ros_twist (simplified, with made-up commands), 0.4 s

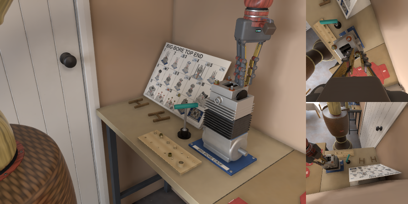R 705 -285 284, -1 0 -100, 73 -68 -1, 19. Base. Camera -58 -507 562, 71 54 -44, 61 -79 0

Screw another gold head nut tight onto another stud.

twist: {linear: {x: -0.001, y: 0.002, z: 0.000}, angular: {x: 0.02, y: 0.00, z: 2.17}}
gripper: {position: 0.019}
cmd_vel: {linear: {x: 0.000, y: 0.000}, angular: {z: 0.000}}
